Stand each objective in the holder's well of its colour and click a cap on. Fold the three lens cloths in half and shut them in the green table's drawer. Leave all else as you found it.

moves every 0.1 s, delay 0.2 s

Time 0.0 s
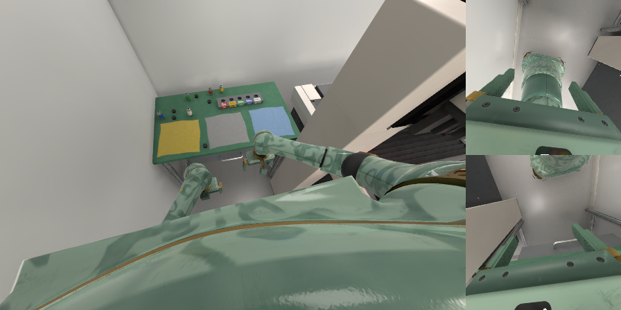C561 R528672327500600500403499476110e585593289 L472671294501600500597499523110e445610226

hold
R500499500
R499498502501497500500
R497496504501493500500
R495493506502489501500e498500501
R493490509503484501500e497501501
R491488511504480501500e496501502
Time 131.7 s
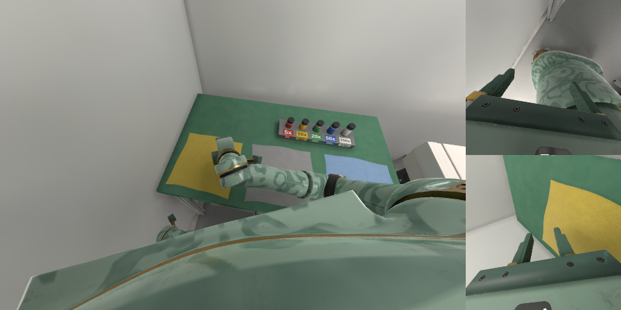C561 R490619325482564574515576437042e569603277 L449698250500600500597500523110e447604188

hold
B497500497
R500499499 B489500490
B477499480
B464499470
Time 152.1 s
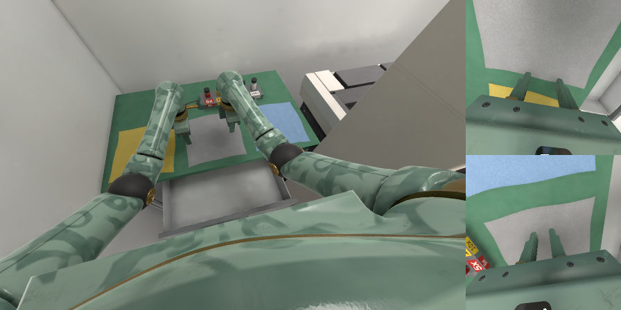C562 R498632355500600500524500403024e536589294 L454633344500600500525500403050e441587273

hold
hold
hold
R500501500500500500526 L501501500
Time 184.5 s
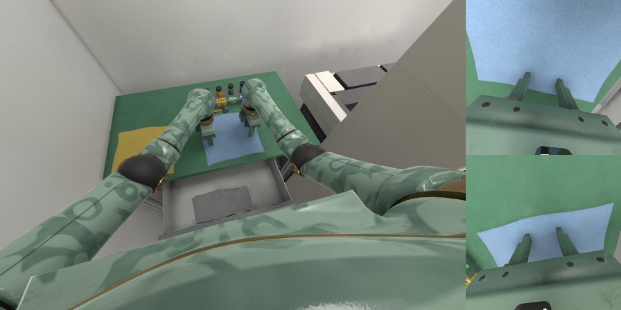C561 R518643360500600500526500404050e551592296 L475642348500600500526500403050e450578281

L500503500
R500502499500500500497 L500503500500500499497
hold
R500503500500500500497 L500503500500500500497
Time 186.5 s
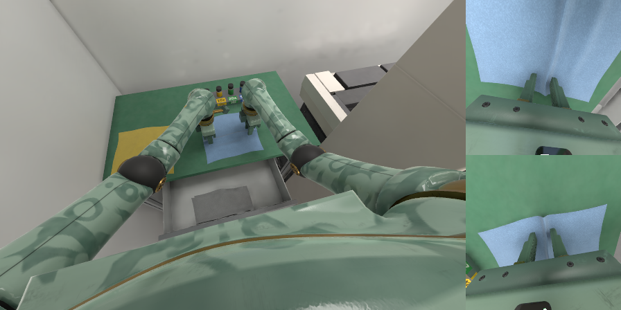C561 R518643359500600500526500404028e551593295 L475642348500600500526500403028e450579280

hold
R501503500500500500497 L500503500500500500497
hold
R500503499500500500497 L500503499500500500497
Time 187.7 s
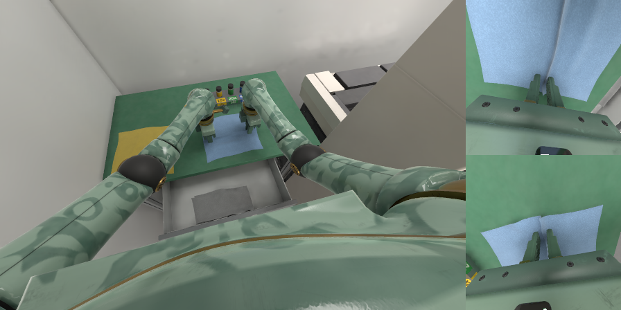C561 R518643360500600500526500404015e551593295 L475642348500600500526500403014e450578281

hold
R500503500499500500497 L499503500499500500497
hold
R500502500500500500497 L499503501500500500500
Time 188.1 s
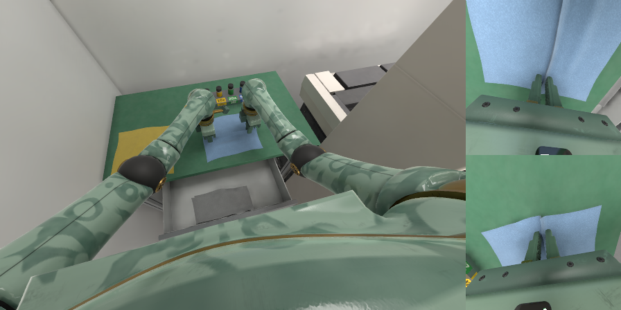C561 R518643360500600500526500404011e551593295 L475642348500600500526500403009e450579281

hold
R500503501
hold
hold
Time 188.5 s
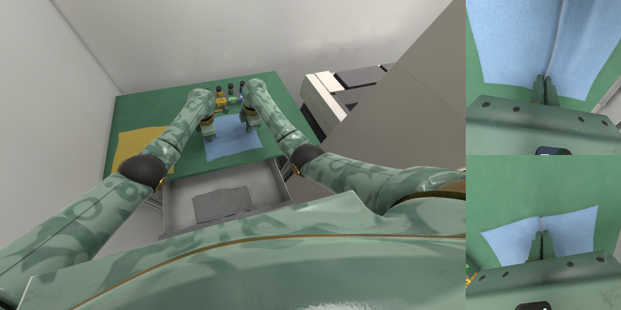C561 R518643360500600500526500403002e551593295 L475642348500600500526500403005e450578281

hold
R500503500500500500497 L499503500500500500497
L499502500
R500501501 L499500501
R500497501501500500500 L499497501501500500500
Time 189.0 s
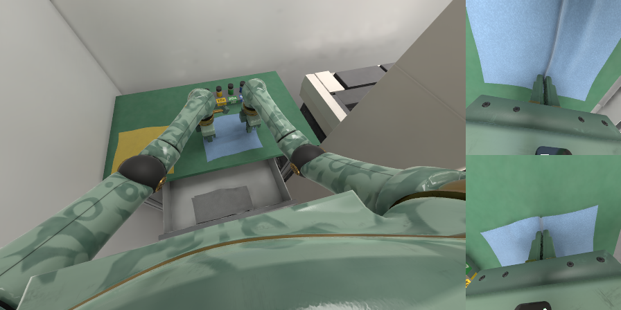C561 R518643359500600500526500403002e551593295 L475642348500600500526500403002e450578281

R500491501502500500500 L499491501502500501500
R500484500502500500500 L499484499503499501500
R500479499503500500500 L499479499503500501500
R500478499503500501500 L499479499503500501500
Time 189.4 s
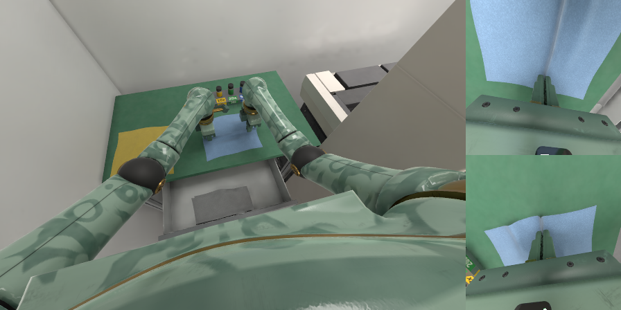C562 R518640359500600502526502403002e552593294 L475639348500600502526502403002e449580279

R500479499504500501500 L500479500504500502500
R501480500504500501500 L500480499505500502500
R501480499506500501500 L500481499506500502500
R500481499507500502500 L500482499507500502500
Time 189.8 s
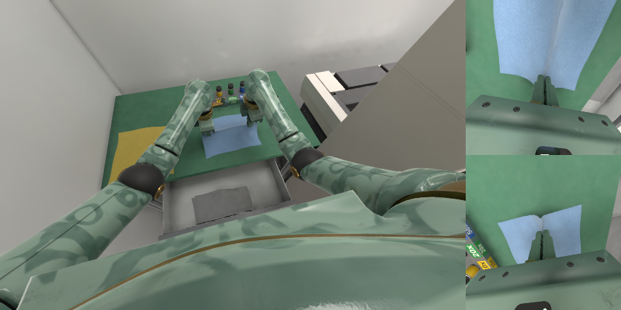C562 R518631359498600507526507404002e551594293 L475631348498600508526508404002e448583277

R501482499508500502500 L501483499507500502500
R501483498507500502500 L501483499507500502500
R500483498508500502500 L500483498507500502500
R500484498508500502500 L500484498508500503500
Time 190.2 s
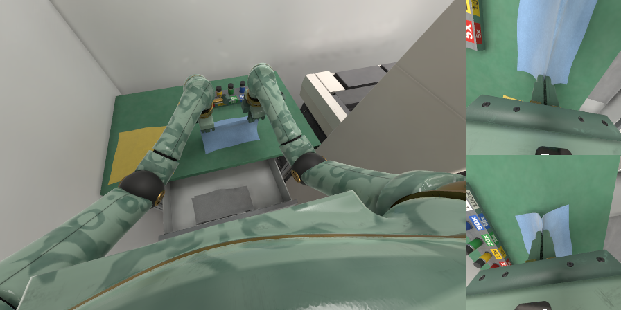C561 R518623359496598518526518405002e552596291 L475623347496598518526518405002e447586274

R500483498508500502500 L500484498508500503500
R500483498507500502500 L501484498507500502500
R500485499506500502500 L501484499507500502500
R501487499506500502500 L500487499506500502500
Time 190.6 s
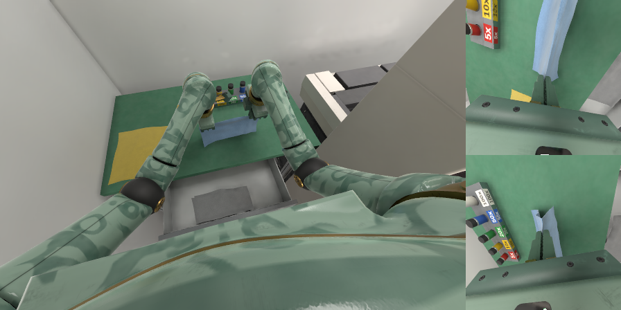C561 R518617358493596527525528407002e554598288 L475617347493596527525528407002e447589271

R501491499505500501500 L500491499504500501500
R500494499 L500494499502500501500
R499497500501500500500
hold
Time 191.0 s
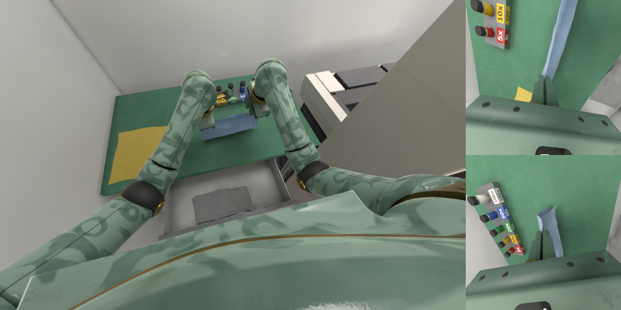C561 R518612358491593536524537410002e556599286 L475611346491593536524537410002e447590270

hold
hold
hold
hold
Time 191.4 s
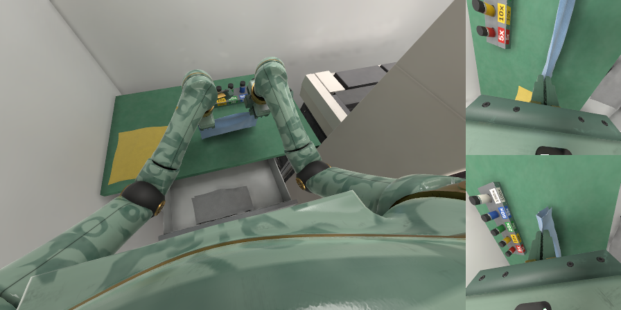C561 R518611358491593536524537410002e556599286 L475611346490593536524537410002e447590270

hold
hold
hold
hold
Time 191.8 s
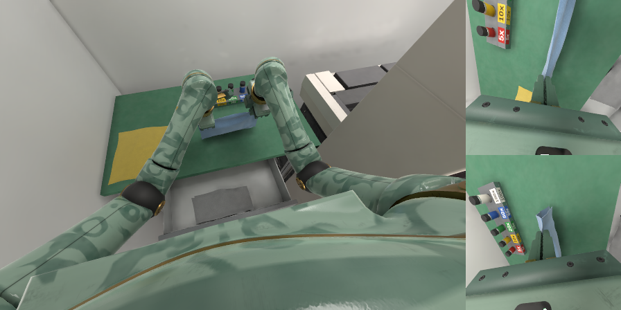C561 R518611358491593536524537410002e556599286 L475611346490593536524537410002e447590270

hold
hold
hold
R500499496 L499500496501500500500
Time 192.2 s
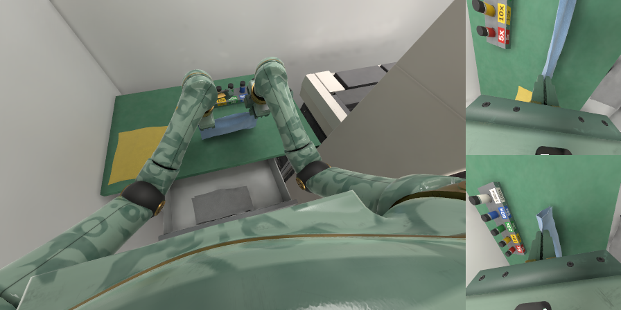C561 R518611358491593536524537410002e556599286 L475611346490593536524537410002e447590270

R499500492501500500500 L498500492
R496500485502500500500 L496500485502500500500
R494500479502500501500 L494500479502500501500
R493501473502500501500 L493501474503500501500
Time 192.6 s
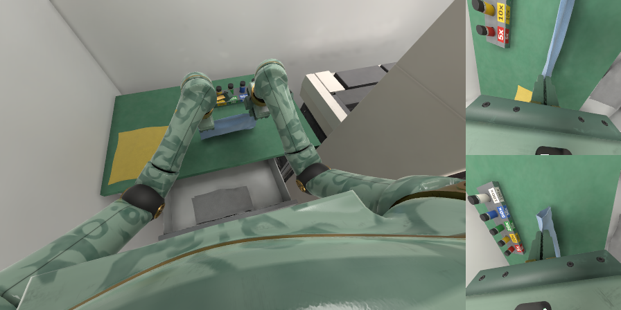C562 R518611356491593537524538411002e556600285 L475611344491592537524538411002e446592268

R493501470503501501500 L493501471503501501500e493516476
R492501469503501501500 L492501470502501501500e492516475
R492501469503501501500 L492501469502500501500
R492502469503500500500 L492502469503500501500
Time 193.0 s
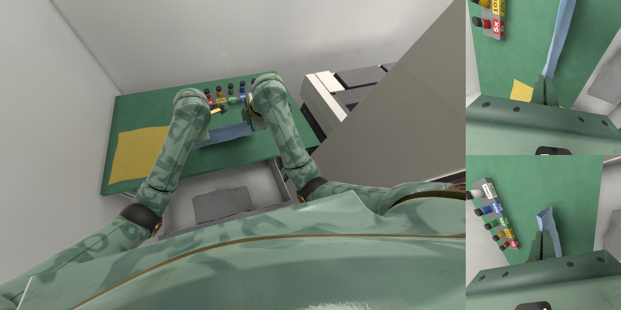C561 R515612345489591541523542412002e556604277 L471612333490591541523542412002e444598259

R493501469503500500500 L492502470503500502500
R492501469502500501500 L492501470503501502500
R492501470502501501500 L492501470502501501500
R492501470503501501500 L492502469502500501500
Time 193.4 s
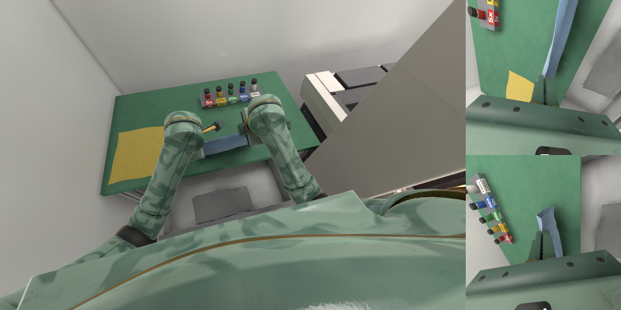C561 R511612332489589545522546414002e556608266 L468612321489588545522547414002e441604248

R492501469503500500500 L492502469503500501500
R493502469503500500500 L492502470503501501500
R492503471503500501500 L492503472503501501500
R493507475 L493507476e478501479
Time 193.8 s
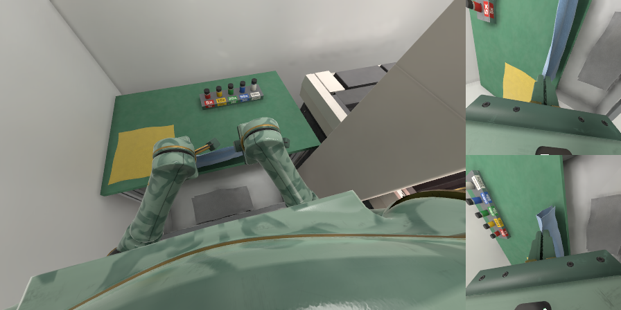C561 R508613319488587548521550416002e558610257 L464613308489586549521551416002e436608236

R495512480 L495513482
R497520488499501500500 L497521489499500500500
R499527494498500500500 L498527495498500500500
R500531499497500499500 L499530499497500499500
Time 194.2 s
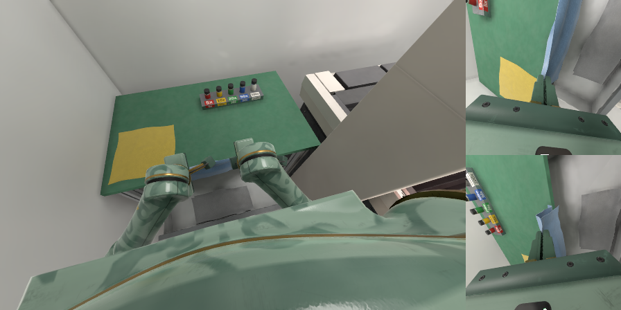C561 R505616309488586550520552417002e562610251 L462617299488585551520552417002e428609227

R500532500497500499500 L500531500497500499500
R500532500496500500500 L500531500497501499500
R500531500497500500500e516496509 L500531500497501499500
R501528500497500500500 L500528500497500499500
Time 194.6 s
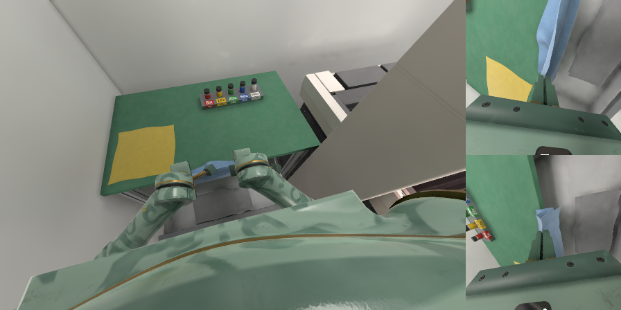C561 R505630309489588547520548415002e569609251 L461630299488587547521549415002e420607225

R501525500497499499500 L500524500497500499500
R500517500 L500517500
R500510500499500500500 L499510500
hold
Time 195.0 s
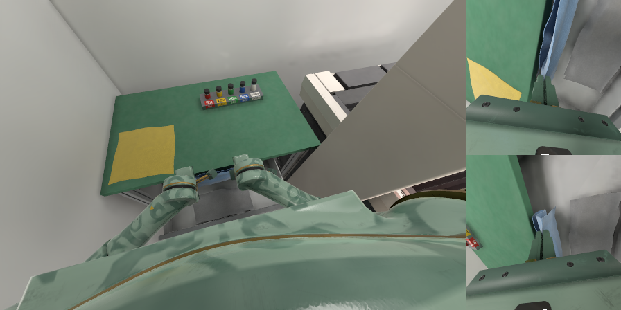C561 R505641309490590543521544413002e574608254 L462641299490589543521545413002e416606226

L500501499
hold
R500500500
L500499500
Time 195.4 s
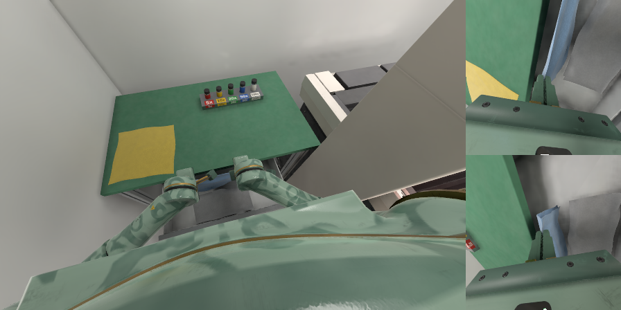C561 R505643309490590542521544412002e575608255 L461643299490589543521545413002e415606226

hold
hold
R500502499 L500502499499500500500
R500505499499500500500 L500505499
